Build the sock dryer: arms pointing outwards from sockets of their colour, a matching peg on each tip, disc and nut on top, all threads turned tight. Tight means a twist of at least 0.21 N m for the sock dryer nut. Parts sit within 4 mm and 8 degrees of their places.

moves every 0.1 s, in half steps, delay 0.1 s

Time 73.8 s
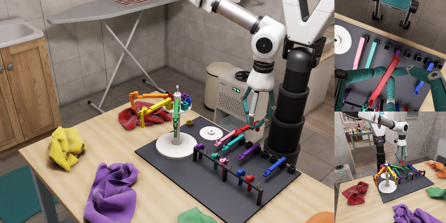C533 R572666491499600499549500413011t500485699i509506698m492506698e515561555

R401422573504568502500
R397424569504572502500i500495499m500494499
R391426564502574502500
R387430560502574502500e478466619
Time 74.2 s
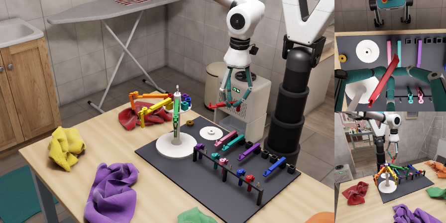C533 R552651505498600501506501400011t500485699i509506698m491506698e505552581

R382434554502574504500e486466609
R378438547502574504500
R373444539502572504500
R370454527502568504500
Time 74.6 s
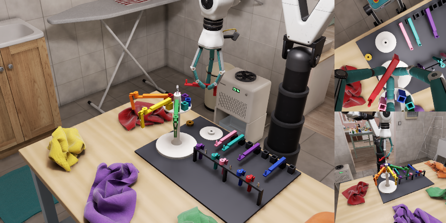C533 R534641513497600502468501405011t500485699i509506698m491506698e503547595

R368466517502562504500i495497498m505497498
R382480502502552504500e501496520
R401494489502542504500
R427504481502528504500
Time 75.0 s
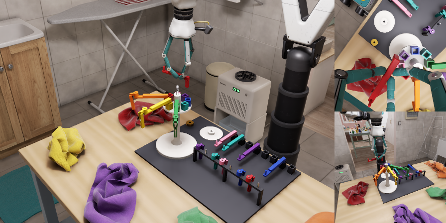C533 R509635517497600504433501426011t500486699i507507698m492507698e503546603

R452510476500518502500
R473508484
hold
hold
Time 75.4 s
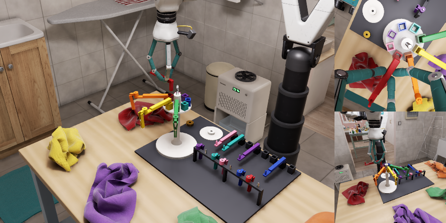C533 R500637514497600505425501433010t500486699i507507698m492507698e503547601

R504498500500500502500
hold
hold
R504506498502500500500
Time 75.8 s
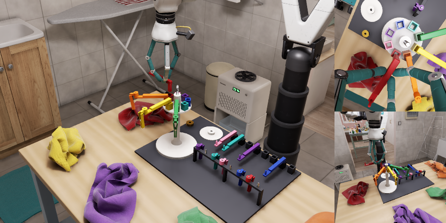C533 R500637513497600504425500434010t500486699i507507698m492507698e503547600

R504514496504500498500
R504520496
R504520496504500498500
R502520498
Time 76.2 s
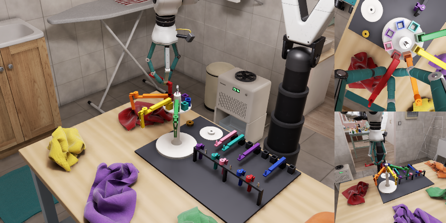C533 R500639513497600506425502434010t500486699i507507698m492507698e503549598

R504520500i497495498m503495498
R504526500
R504526500
R504520500
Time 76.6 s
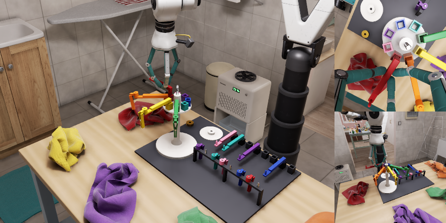C533 R500643513498600507425503434010t500486699i507506698m492506698e503550597

hold
hold
hold
R502496500t500505498i498496499m502497499
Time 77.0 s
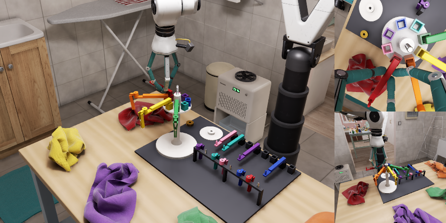C533 R500646513498600507425503434010t500486699i507506698m492506698e502551597

R502492502t500502500i499499500m501499500
R500486504t500499500i501500500m499500500
R500478506t500499500i501501500m499501500
R495468508t500498500i502501500m498501500
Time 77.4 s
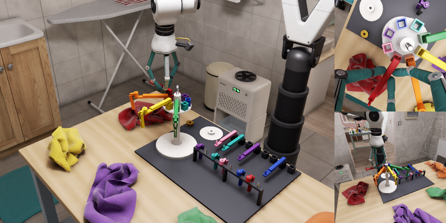C533 R500645513498600507425503434012t500484699i508507698m492507698e502551597

R495456508t500498500i502501500m497501500e503478516
R509440487t500495500i506503500m493503500
R529428458t500491500i512505501m489505501
R556432422500504500500i511505501m490505501
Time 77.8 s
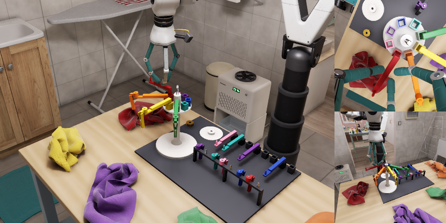C533 R499637513498600507425503434022t500480699i512509698m487509698e503548599

R576448397500512500500i508503501m493503501e521472405
R588478384498530502500e526482392
R595506380496548504500i502500501e530492388
R596534385494566504500m499500500e532508390
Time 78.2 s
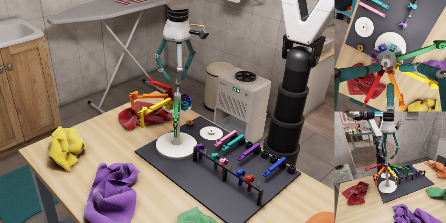C533 R511630496498600507419502442039t500474699i522513699m478513699e506543584

R596552389492574501500e536518392
R594566396492580501500
R591572400492580501500
R591578404492578501500
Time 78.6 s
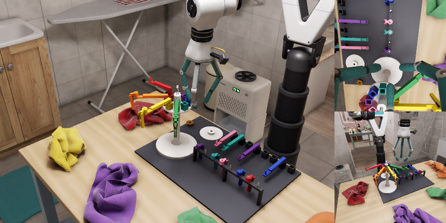C533 R529641474499600504401499488040t500474699i523513700m477513699e515546560

R591582406494572500500e551546403
R593586408494562500500e557554404
R591588408496548500500e567556405
R590590412496530500500
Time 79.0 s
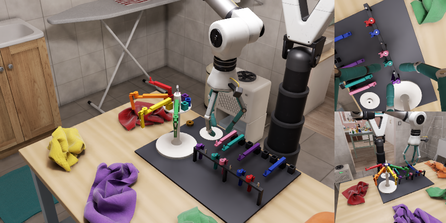C533 R542653460500600502403500522040t500474699i523513700m477513699e522552547

R588588416
R579578427
R566564441
R549548455498500502500
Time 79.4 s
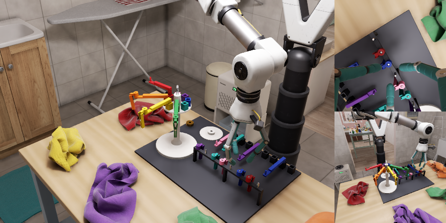C533 R557668446501600501405500532040t500474699i523513700m477513699e535564532

R538536469
R523522482
R513510491
hold
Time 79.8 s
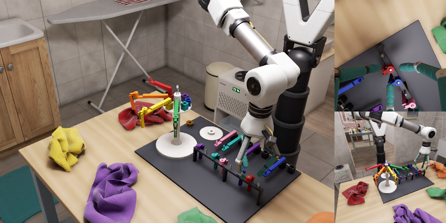C533 R562675441500600500405500532040t500474699i523513700m477513699e543570525

hold
hold
R502510500t500506500i495497500m504497500
R502522500t500511500i490494500m509495500e511514493
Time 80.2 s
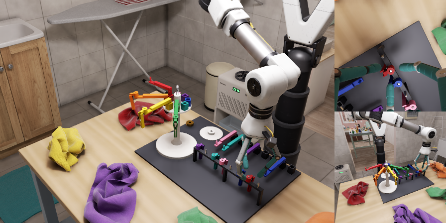C533 R562675440500600500405500532038t500475699i522513700m478513699e543571525

R504528500t500512500i489494500m510494500
R504526500t500502499i497498499m502499499
Rt500506498i492496497m507496498
R502508502t500502500i498499500m503498500
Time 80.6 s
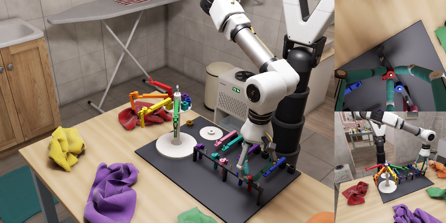C533 R562680440500600500405500532019t500484699i513508699m486508699e544573525

Rt500504500i495497499m505497500
Rt500502500i495497499m503498499
R504496500t500503499i494497498m504498499
R504490500
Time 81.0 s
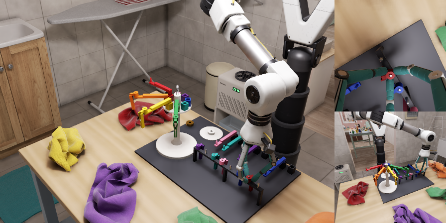C533 R562680440500600500405500532013t500487699i511506699m489506699e544574525

R504478500
R504464502
R514442507
R521418516m504498498e481446511
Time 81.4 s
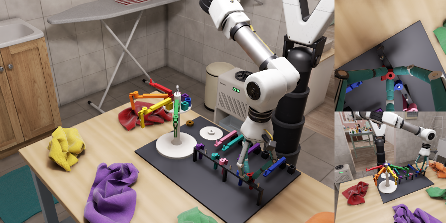C533 R562676441500600500405500532013t500488699i511507699m489506699e544572525

R518394535e466422526
R504380558500498500500e449408544
R482380581500486500500i496497499
R463388594502472500500
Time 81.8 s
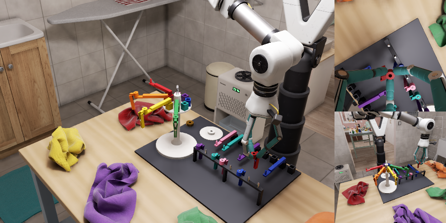C533 R564657449500600499404500529012t500488699i510506699m489506699e535556532

R447400602502454500500t500503499i495497498m505498498
R434412608504442500500t500504499i494497498m506498498e427444599
R426424609504430500500i493497498e428454609
R420432611504424500500e434464614
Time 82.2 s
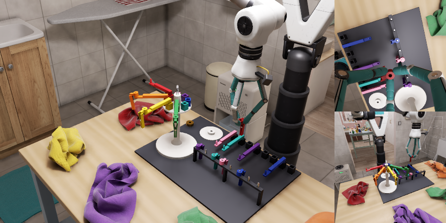C533 R554643464499600500400499504012t500488699i510506699m489506698e524547545

R416440610504418502500m506497498e437478618
R410446610504416502500e443486620
R406452610504414502500e449492623
R404456607506414500500e455500625
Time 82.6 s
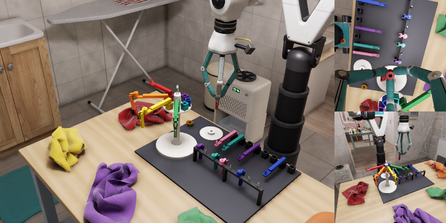C533 R539633483498600500410498457012t500488699i510506699m489506698e513541566

R402460607506416500500e463504624
R400464607506420500500e471506624
R396468605504426500500e477510623
R394472605504434500500e483514619
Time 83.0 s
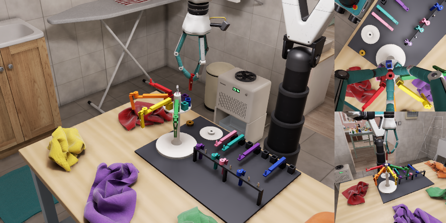C533 R521626502498600501440499420012t500488699i510506699m489506698e506541588

R392476603504448500500e490518614
R391480600504462502500e496518608
R389492592t500503499i494497498m504498499e499522594
R392506583502490502500t500502499i495498498
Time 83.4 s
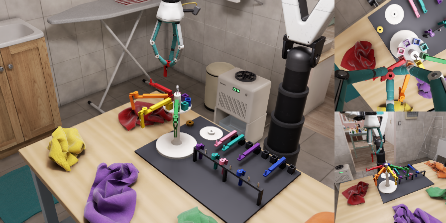C533 R502623519497600502466500406012t500488699i510506699m489506698e504544608

R418530556
R450552529
R479558509t500502500
R494550500
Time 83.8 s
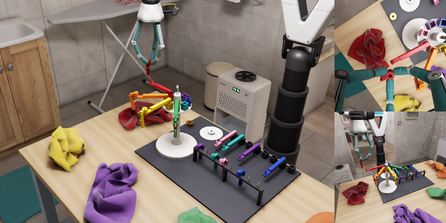C533 R488630529497600502469501405012t500488699i510506699m488506699e503550618

R502530498
hold
hold
hold
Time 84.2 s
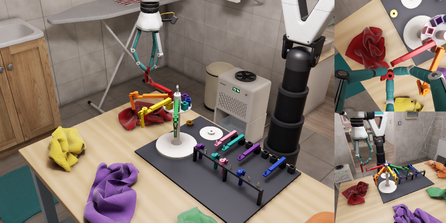C533 R487634528496600502468501405012t500488699i510506699m488506699e503551617

hold
R506508498496486494500
R506518496493474489500
R506528498493474489500
R504530498494480494500e499512508
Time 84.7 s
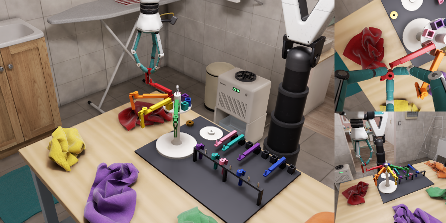C533 R488635528499600500475500403012t500488699i510506699m488506699e503552618

R504528498
R504524498498496498500
R504522498
R504522500496500498500
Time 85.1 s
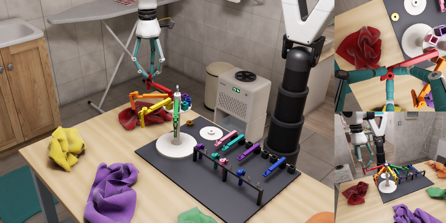C533 R489641527503600498483498401012t500488699i510506699m488506699e503555618

R502516502491500491500
R502510504485500487500
R500504504487500489500i497497499m505499499
R502500502
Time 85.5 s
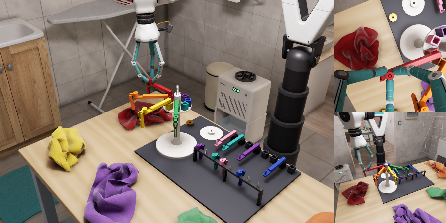C533 R489644528508599492483494402012t500488699i510506699m488506699e503557622

R502498500496500498500
R504498498
hold
hold
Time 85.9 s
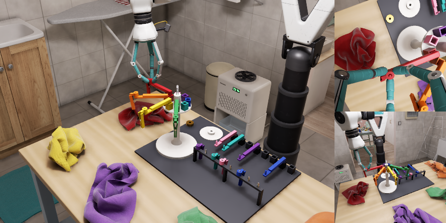C533 R488644527510599490483492402012t500488699i511506699m489506699e503557623

Rt500501499i498499499m502499499
Rt500499500i499500500m500500501
Ri501501500m499501500
Rt500498500i502501500m499501500
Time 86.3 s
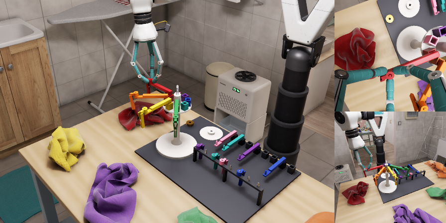C533 R489644527510599490483492402014t500487699i511506699m488507699e503557623

Rm499501499
Rm499501500
Rt500499500i502501500
hold
Ri501501500
Rm499500500
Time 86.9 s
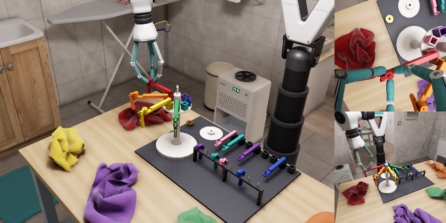C533 R489644527510599490483492402019t500484699i514508699m487508699e503557623

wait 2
Rt500503500i497498500m503498500
Rt500503499i495497498m505498498
Rt500500501i498499500m501500500
Rt500501500i498499500m501499500
Rt500504499i494497498m506497498
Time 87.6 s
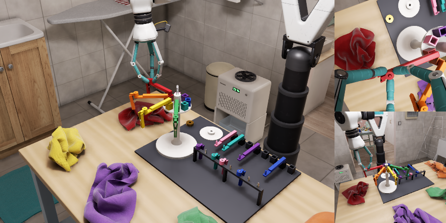C533 R489644527510599490483492402015t500486699i511506699m488507699e503557623

Rt500505498m507496498
Ri494497498
Rt500504499
hold
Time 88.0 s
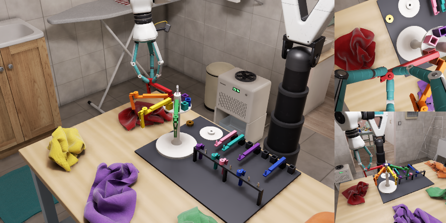C533 R489644527510599490483492402012t500487698i510505698m489506699e503557623

hold
R504498500502510500500
R504498500502518500500
R504498500502518500500
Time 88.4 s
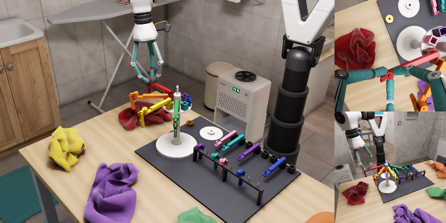C533 R489644527510599490482492402012t500487699i510505699m489506699e503557623

hold
hold
hold
hold
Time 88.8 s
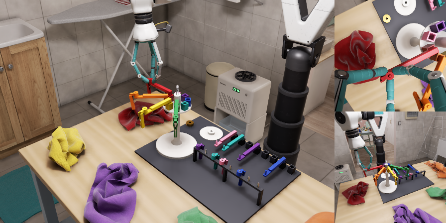C533 R489645527509599490474493404012t500487699i510505699m489506699e503557623

Rt500502499i497499499m503498499
Rt500501500i500500501m500500501
Rt500499500i501500500m499501500
Rt500498500i501501500m499501500
hold
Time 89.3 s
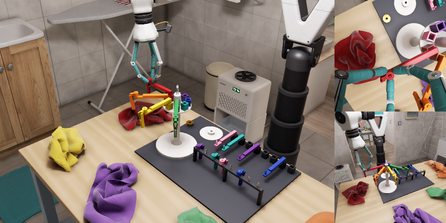C533 R489644527509599490474493404014t500487699i511506699m488507699e503557623

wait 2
Ri502501500m499500500
Rt500499501
Ri502501500
hold
Rt500499500
R504496500t500497500i503502500m497502500
R504492500t500492500i508504500m492504500
